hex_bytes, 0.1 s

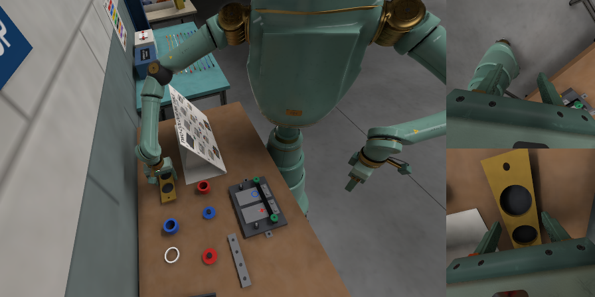R -331 771 497, 1 100 1, -96 1 -28, 76. L 393 664 383, 0 100 1, -72 0 -69, 66. Base. Camera 806, -7 76 65, 100 10 0

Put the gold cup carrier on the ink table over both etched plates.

8008018158008008004FF800800800800800800672800800800
